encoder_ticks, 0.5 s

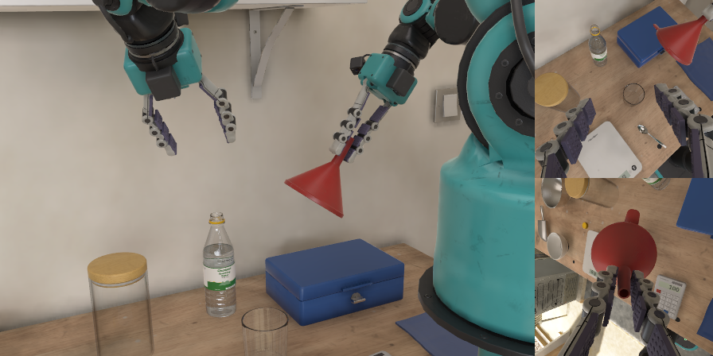R joints -4 35 139 35 85 3, 557 9 368, 4 58 -81, 1 -81 -58, 16. L joints 30 18 138 36 80 -57, 512 280 423, 44 -42 -79, -46 -86 21, 74. Torso joints 467. Camera -231 518 570, 88 -40 -26, -42 -91 -2
1999,2446,3628,2449,3019,2078,16,2386,2248,3622,2463,2960,1396,74,467

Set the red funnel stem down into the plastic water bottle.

2055,2533,3636,2751,3040,2020,0,2434,2388,3720,2690,3025,1200,57,467
